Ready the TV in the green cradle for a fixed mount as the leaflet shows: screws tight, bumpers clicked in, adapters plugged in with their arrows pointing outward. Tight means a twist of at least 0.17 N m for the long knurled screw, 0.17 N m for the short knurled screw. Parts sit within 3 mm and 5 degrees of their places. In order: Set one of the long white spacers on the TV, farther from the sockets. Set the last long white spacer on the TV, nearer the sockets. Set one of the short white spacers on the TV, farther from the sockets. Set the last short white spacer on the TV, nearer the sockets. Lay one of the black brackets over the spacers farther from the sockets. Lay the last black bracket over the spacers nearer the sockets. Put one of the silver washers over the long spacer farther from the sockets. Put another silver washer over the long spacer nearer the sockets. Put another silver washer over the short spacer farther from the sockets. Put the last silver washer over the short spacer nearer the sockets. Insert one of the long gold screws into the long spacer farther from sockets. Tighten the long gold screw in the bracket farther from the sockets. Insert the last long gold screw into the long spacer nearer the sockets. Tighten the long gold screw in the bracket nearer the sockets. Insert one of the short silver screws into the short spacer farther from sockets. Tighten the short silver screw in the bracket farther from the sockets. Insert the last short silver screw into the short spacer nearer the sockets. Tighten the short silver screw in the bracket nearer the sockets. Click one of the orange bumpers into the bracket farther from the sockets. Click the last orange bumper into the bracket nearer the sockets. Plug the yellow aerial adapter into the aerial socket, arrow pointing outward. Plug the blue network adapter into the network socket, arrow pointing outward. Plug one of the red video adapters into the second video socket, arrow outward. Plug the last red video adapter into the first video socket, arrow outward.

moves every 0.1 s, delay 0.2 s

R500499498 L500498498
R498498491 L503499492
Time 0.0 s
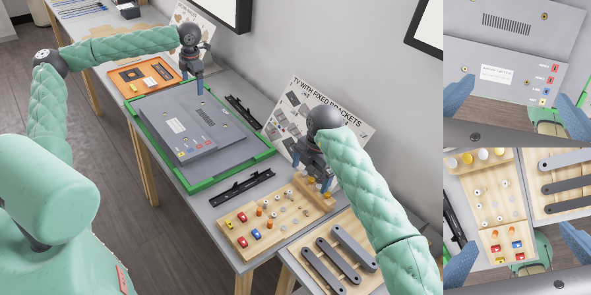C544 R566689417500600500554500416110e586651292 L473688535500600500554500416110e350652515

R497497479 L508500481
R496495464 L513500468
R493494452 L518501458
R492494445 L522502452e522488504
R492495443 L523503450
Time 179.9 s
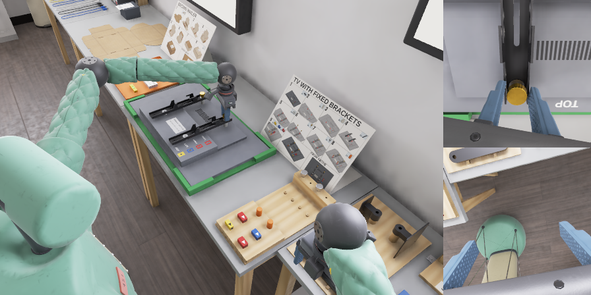C544 R554682334500600500554500416110e566658212 L506732542500600500466500594031e381663522

L500498498500448500500e508500501
L499499499500447500500
L499498500501445500500e506498500
L499500499500446500500
L500497499500445500500e507499500
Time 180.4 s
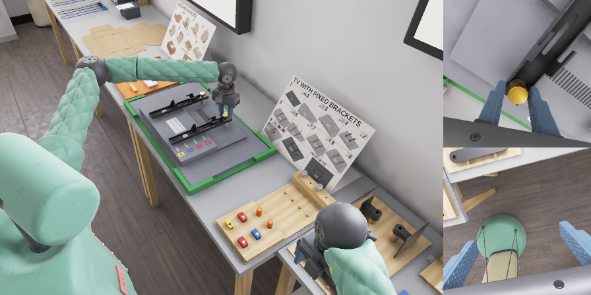C544 R554682334500600500554500416110e566656212 L506731541500600500411500546031e381662522

L500497499500445500500
L500498499500446500500e507497500
L499499499500445500500
L499498499500446500500
L499498499500446500500e507499500
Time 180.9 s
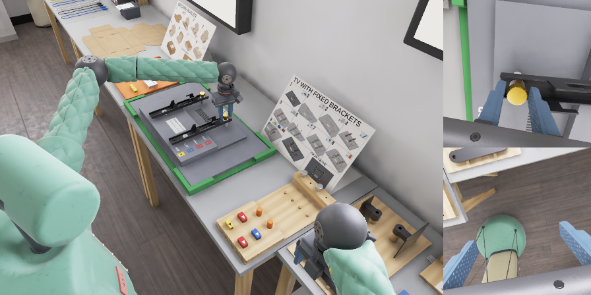C544 R554682334500600500554500416110e566657212 L506732541500600500414500448031e381661521

L500498499500446500500
L500498499500446500500
L499498499500445500500e509500501
L499498499500445500500
L500498499500445500500e508496500
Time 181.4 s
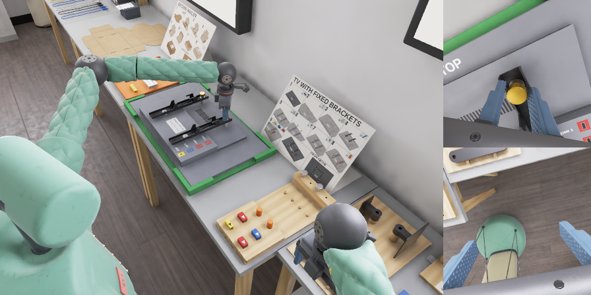C544 R554682334500600500554500416110e566657212 L506732542500600500510500401031e381661521

L499499499500446500500
L500497499500446500500
L499499498500445500500e507498500
L499499499500446500500
L500497499500446500500
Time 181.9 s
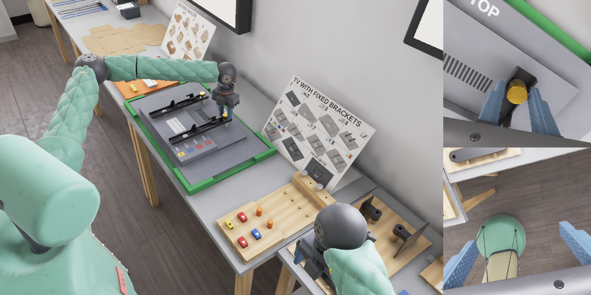C544 R554682334500600500554500416110e566657212 L506731542500600500586500449031e382660521

L500498499500446500500e507498500
L499498499500445500500
L499498499500445500500
L499499499500446500500e507498500
L500498499500445500500
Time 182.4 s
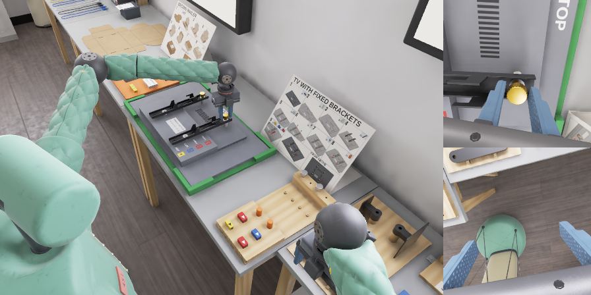C544 R554682334500600500554500416110e566657212 L506731542500600500588500547031e382659521

L500497499501449500500
L499499499501468500500
L499498499500489500500
hold
L500498499500500500483
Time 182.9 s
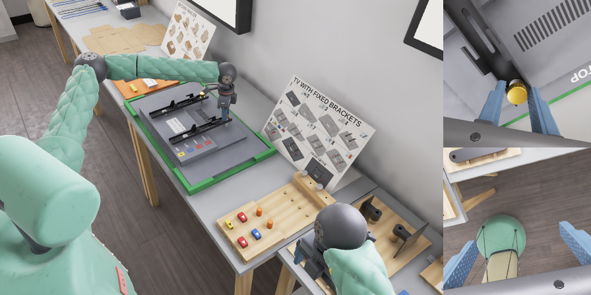C544 R554682334500600500554500416110e566657212 L506732542500600500520500598031e382659521

hold
hold
hold
hold
hold
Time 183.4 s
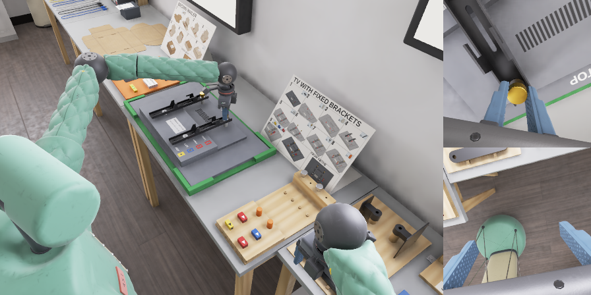C544 R554682334500600500554500416110e566657212 L506732542500600500518500598024e382659521

L499498499500523500500e506498500
L499498499500546500500
L499498499500554500500
L499498499500554500500e508504501
L499498499500554500500
L499498499500555500500e507500500
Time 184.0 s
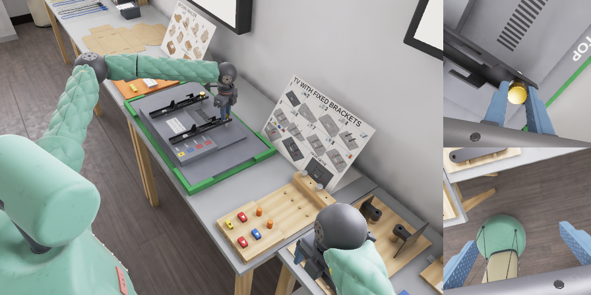C544 R554682334500600500554500416110e566657212 L506732542500600500566500575023e382659521

L499498499500554500500
L499498499500555500500
L499498499500554500500e509501501
L499498499500555500500
L499498499500554500500
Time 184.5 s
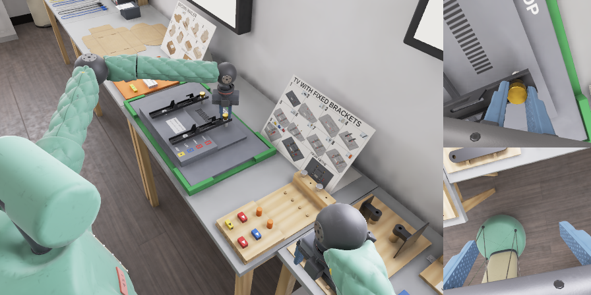C544 R554682334500600500554500416110e566657212 L506732542500600500596500471023e381660521

L499498499500554500500e507501500
L499498499500554500500
L500498499500556500500
L500498499500555500500e509502501
L499498499500554500500
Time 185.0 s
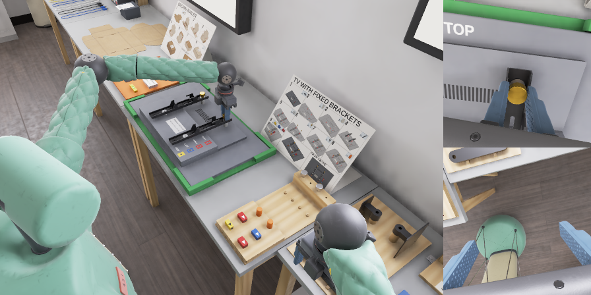C544 R554682334500600500554500416110e566658212 L506732542500600500536500407023e381661521

L499498499500555500500e509502501
L499498499500555500500
L499498498500555500500e507500500
L499498498500555500500
L500498498500556500500
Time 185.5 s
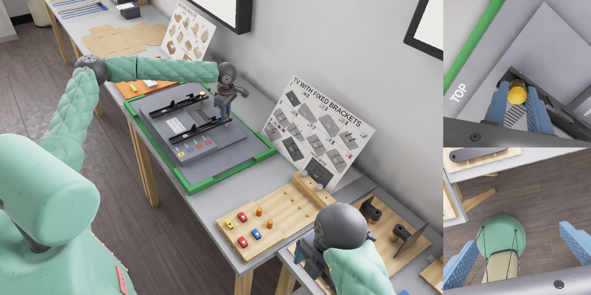C544 R554682334500600500554500416110e566657212 L506732542500600500438500421023e381662522

L499498498500555500500e509502501
L499498498500555500500
L499498498500555500500e509502501
L499498498500554500500
L499498498500555500500e506500500
